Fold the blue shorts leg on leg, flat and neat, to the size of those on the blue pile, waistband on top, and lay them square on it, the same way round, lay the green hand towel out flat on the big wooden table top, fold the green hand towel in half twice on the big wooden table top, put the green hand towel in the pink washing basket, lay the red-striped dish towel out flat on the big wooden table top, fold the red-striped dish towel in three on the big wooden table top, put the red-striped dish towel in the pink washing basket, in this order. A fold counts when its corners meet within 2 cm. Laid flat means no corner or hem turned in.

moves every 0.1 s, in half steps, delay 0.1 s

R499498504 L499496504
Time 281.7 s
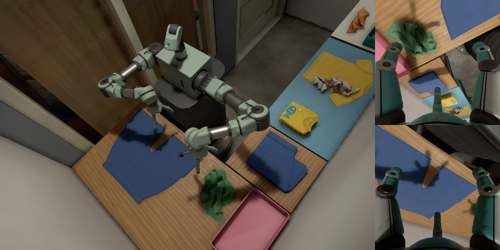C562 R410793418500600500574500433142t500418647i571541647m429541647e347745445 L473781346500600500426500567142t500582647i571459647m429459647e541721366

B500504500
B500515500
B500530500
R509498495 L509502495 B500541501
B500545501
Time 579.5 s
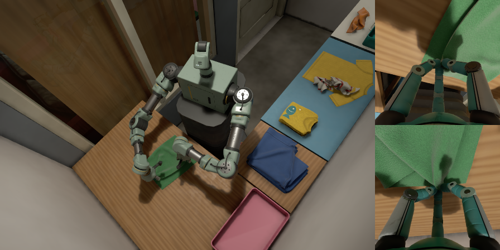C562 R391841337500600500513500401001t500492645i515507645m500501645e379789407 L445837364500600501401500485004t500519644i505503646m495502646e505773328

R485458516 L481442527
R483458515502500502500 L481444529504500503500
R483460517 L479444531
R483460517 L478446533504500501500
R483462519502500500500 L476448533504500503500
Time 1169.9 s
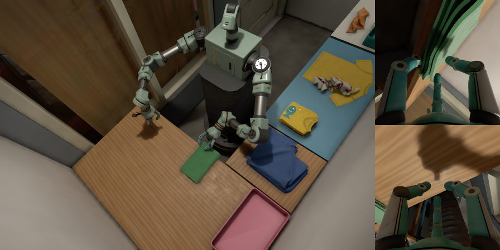C562 R389825430500600500522500597033t500476647i521512647m479512647e397769501 L471850387434547441540456420039t500525647i525486647m476486646e549788375

L504500503t500495500i496502500m504502500
L503500505t500495500i496502500m504502500
L503500505t500495500i496503500m504503500
L503502505t500495500i495503500m504503500
L503504505t500495500i495503500m504503500
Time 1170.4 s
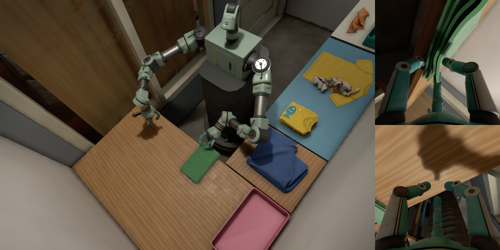C562 R389825430500600500522500597033t500476647i521512647m479512647e397769501 L471850388434547441540456420025t500518647i519489647m481489647e550789376

L506504503t500495500i495503500m504502500
L506504503t500494500i495503500m505503500
L504504503t500493499i494503499
Lt500492499i493504499m505503500
Lt500497498m506504499
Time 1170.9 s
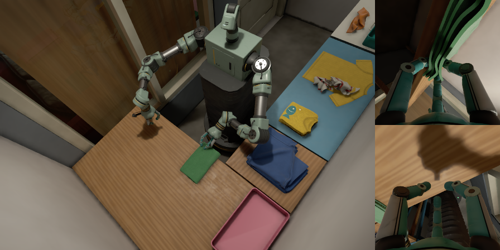C562 R389825430500600500522500597033t500476647i521512647m479512647e397769501 L472851388434547441540455420017t500514648i515491648m485491648e550790376

Li492505498m507504499
L502500502i496502498m507504499
Lm507504499
Lt500491496i488506494m510506494
Lt500481490i475514484m522513484
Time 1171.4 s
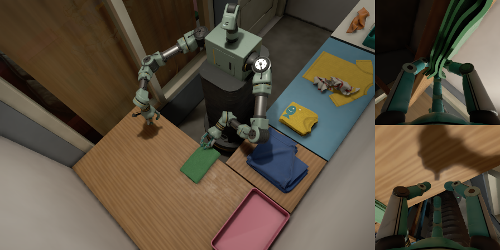C562 R389825430500600500522500597033t500476647i521512647m479512647e397769501 L472852388434547441540455420015t500515648i515492649m488493649e550790376

Lt500472483i465519473m531518473
Lt500471481i463520470m532518472
Li465519471
hold
Lm530516474
Lt500473483i466518472m529516475
L502498500502500502500t500487491i479511485m517508487
Lt500516500i508494499m488492500
L500498500t500530500i527483500m467480501
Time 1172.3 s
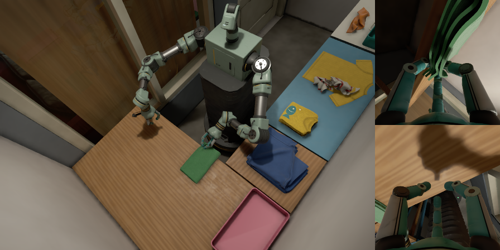C562 R389825430500600500522500597033t500476647i521512647m479512647e397769501 L472852388434547441540456420009t500513646i513494647m491496645e550790376

Lt500538501i533479500m463477502
L498496498t500535498i529482499m469481500
Lt500516499i514492499m487492499
L498496498t500502500i503498500m497498500
hold
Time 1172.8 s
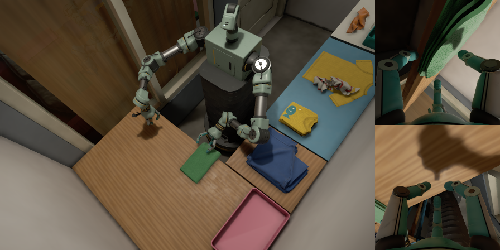C562 R389825430500600500522500597033t500476647i521512647m479512647e397769501 L472852388434547442540456419091t500556646i546473646m454474646e550790376

L498496500
L498496500t500498500
L498496500
L498496500
L498494500
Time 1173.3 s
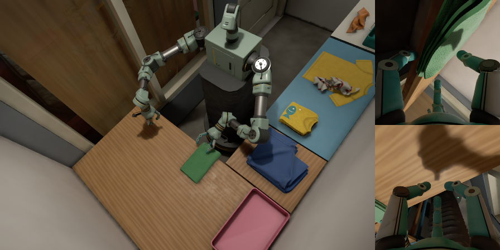C562 R389825430500600500522500597033t500476647i521512647m479512647e397769501 L471852387434547442540456419087t500551646i544474647m455474647e550789376

L498492500
L498490498
L498490498
L498490498
L498490500
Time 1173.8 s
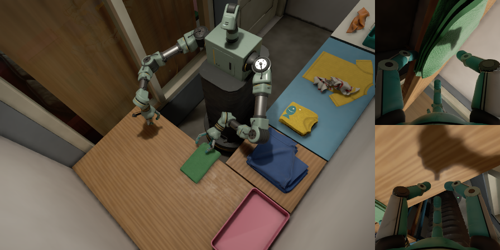C562 R389825430500600500522500597033t500476647i521512647m479512647e397769501 L471850387434547442540456419087t500551646i544474647m455474647e550788375

L500490500
L498490500
L498490498e492488497
L498490498e490486496
L500490500
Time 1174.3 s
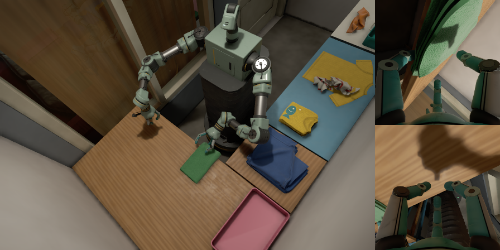C562 R389825430500600500522500597033t500476647i521512647m479512647e397769501 L470849386434547442540456419087t500551646i544474647m455474647e549786375

L500490500
L498490500
L498490498
L498492500
L500492500
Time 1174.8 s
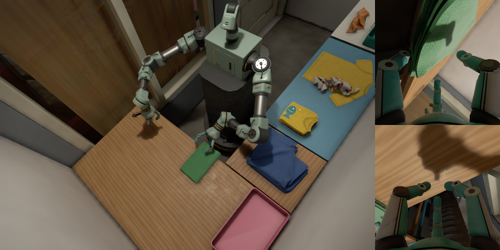C562 R389825430500600500522500597033t500476647i521512647m479512647e397769501 L469847386434547442540456419087t500551646i544474647m455474647e549785374

hold
hold
hold
L504500499500498500500t500496500i497502500m503502500
L511504496498498498500t500495500i496503500m504502500
L518508489t500495500m504502500
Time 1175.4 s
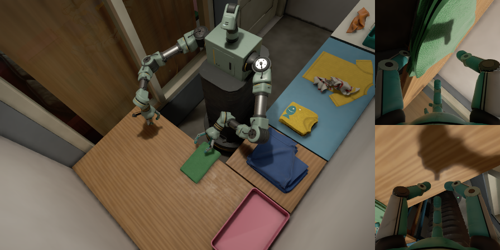C562 R389825430500600500522500597033t500476647i521512647m479512647e397769501 L469847385434547441540456420084t500549646i543475647m456475647e549785374

L525508486t500495500i496503500m504502500
L527508482t500495500i496502500m504502500
L527506482t500495500i496502500m504503500
L523506486t500495500i495502500m504503500e533502497
L518504489t500495500i495503500m504503500e530508501
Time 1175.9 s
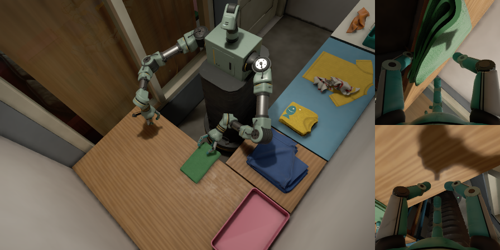C562 R389825430500600500522500597033t500476647i521512647m479512647e397769501 L475849382435547441540456420070t500542647i538478647m462478647e555785374

L513504496t500495500i495503500m505503500
L508504499t500495500i495503500m505502500
L504502503t500495500i495503500m505503500
L504502503t500495500i495503500m505503500
L503502505t500495500i495503500m505503500
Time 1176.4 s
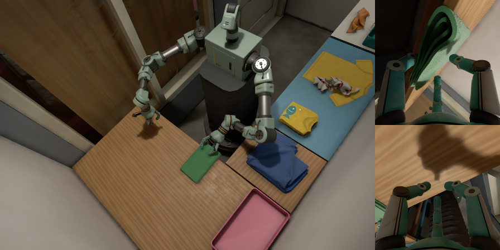C562 R389825430500600500522500597033t500476647i521512647m479512647e397768501 L476851381435547441540456420055t500534647i531482647m468482647e558786374

Lt500495500i495503500m505503500
L503500505t500495500i495503500m505503500
Lt500495500i495503499m505503499
L504498503t500495500i494503499m505503499
L504498503t500495500i495503500m505503500
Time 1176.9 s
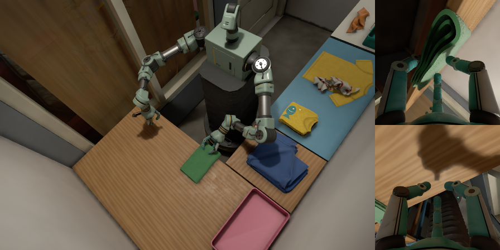C562 R389825430500600500522500597033t500476647i521512647m479512647e397768501 L477851381435547441540456420040t500526647i525485647m475486647e558787374

L504498503t500495500i495503500m504502500
L503498505t500495500i495503500m504502500
Lt500495500i494504499m505502500
L503498505t500495500i494504499m504502500
Lt500495500i494504499m504502500
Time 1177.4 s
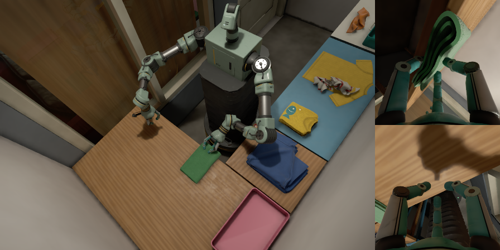C562 R389825430500600500522500597033t500476647i521512647m479512647e397768501 L478851382435547441540456420027t500519647i520488647m481489647e559787374

L504498503t500494500m505503500
L503498505t500494500i495503500m505503500
L505498505t500493499i494504499m506503499
L503500505t500493499i494504499m506503499
L504502503t500492499i493504499m507503499
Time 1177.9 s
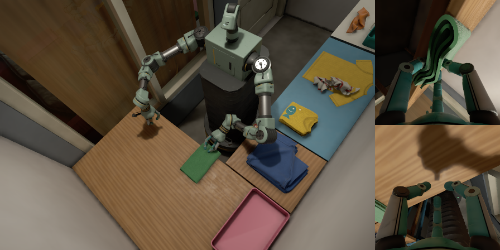C562 R389825430500600500522500597033t500476647i521512647m479512647e397768501 L478851382435547441540455420017t500514648i516490648m485492647e559788374

L504502503t500497499i494504499
Li498502499m505502499
Lt500484492i484510490m517509490
Lt500473485i472517480m528516480
L502500502t500467478i464521470m536520469
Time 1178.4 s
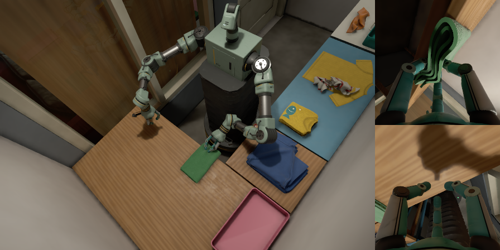C562 R389825430500600500522500597033t500476647i521512647m479512647e397768501 L478851382434547441540455420011t500512648i513492647m488494647e559788375

Lt500469479i466520472m534519471
hold
Lt500470480m533518472
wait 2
L502494502
L500482500504500499500
L497466495
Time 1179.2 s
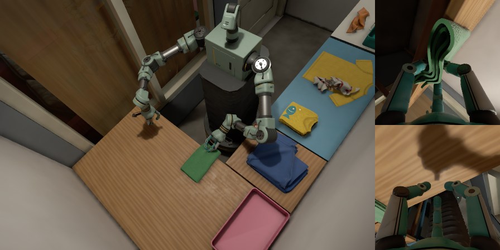C562 R389825430500600500522500597033t500476647i521512647m479512647e397769501 L478850382435547441540456420008t500511647i511492646m489495646e560787374

L495452491505502497500e501454484
L492438485505502497500e501442482
L491428480505500495500e501432480
L490424478505500495500e503430482
L488422476505500495500e505430485
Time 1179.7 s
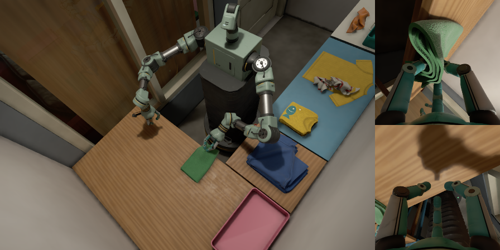C562 R389825430500600500522500597033t500476647i521512647m479512647e397768501 L477838379436551443539458418008t500510647i511492646m489494646e561776371

L488424474505500495500e504426487
L488424474505500495500
L492424474505500495500
L494424477505500495500
L498426475505500495500
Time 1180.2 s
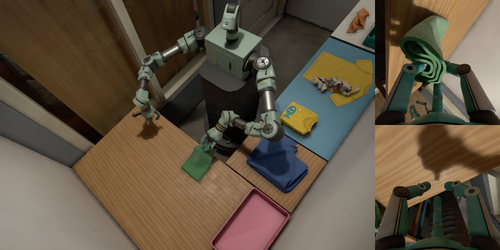C562 R389825430500600500522500597033t500476647i521512647m479512647e397769501 L474822373438556445537459416008t500510647i511492646m489494646e563760368

L500424476503500494500
L505424472503500494500
L509422469503500494500e530430505
L514422466505500495500
L516422464505500495500i468520473
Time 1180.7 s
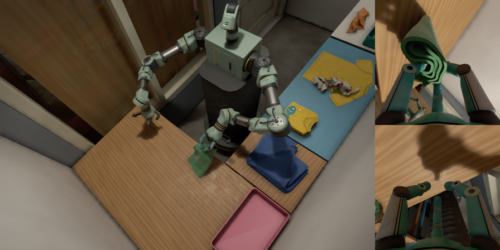C562 R389825430500600500522500597033t500476647i521512647m479512647e397769501 L475807366440560447535460415008t500510647i511492646m489494646e570746369

L520424463505500495500
L522428463505500495500
L527432462505500495500
L528438464
L530444465505500497500
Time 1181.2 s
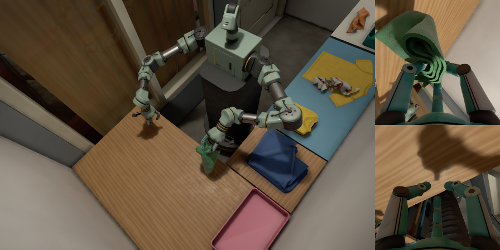C562 R389825430500600500522500597033t500476647i521512647m479512647e397769501 L480792357443564449534462414008t500510647i511492646m489494646e581735372

L534450465503500496500
L539454464503498496500
L543458463503498496500
L545460461503498496500
L548462457e542492517
